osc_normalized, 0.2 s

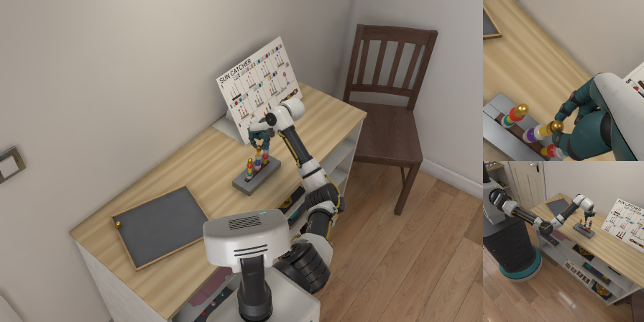R 522 -559 964, 0 0 -100, 97 23 -1, 3, tips 11 33 124, 18 58 126, 7 44 70, -9 40 63, -21 40 56. Base. Camera -227 303 2063, 48 -50 -72, -72 -70 0

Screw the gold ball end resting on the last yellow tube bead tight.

[0.000, 0.000, 0.000, 0.000, 0.000, 0.000, 1.00, 0.000, 0.000, 0.000, -0.010, 0.002, 0.000, 0.000, 0.000, 0.000, 0.000, 0.000, 0.000, 0.000, 0.000, 0.000, 0.000, 0.000, 0.000]
